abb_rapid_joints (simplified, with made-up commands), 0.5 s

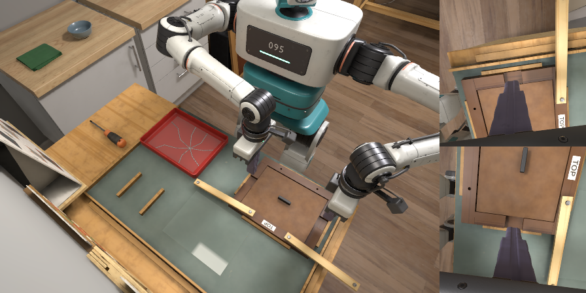R joints 105 -4 -99 81 -73 82 -7, 405 100 91, 0 2 -100, 100 -1 0, 0. L joints 116 70 -111 112 100 -89 -50, 406 341 92, 0 -2 -100, 100 0 0, 0. Torso joints 377. Base. Camera 800 295 798, -46 -37 -81, -59 80 -2
T_ROB_R: MoveAbsJ [105.5,-4.3,-98.8,80.5,-72.9,82.1,-7.1], v10, fine, tool0;
T_ROB_R: g_MoveTo 0.0;
T_ROB_L: MoveAbsJ [115.6,69.8,-111.1,111.8,100.1,-89.1,-49.7], v10, fine, tool0;
T_ROB_L: g_MoveTo 0.0;
Set_torso [377.0];
Set_base [0.0,0.0,0.0];

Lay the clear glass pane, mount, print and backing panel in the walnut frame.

T_ROB_R: MoveAbsJ [101.9,-4.5,-101.7,81.3,-76.2,78.2,-6.8], v80, fine, tool0;
T_ROB_R: g_MoveTo 0.2;
T_ROB_L: MoveAbsJ [110.8,70.3,-112.5,112.8,96.4,-83.7,-49.0], v80, fine, tool0;
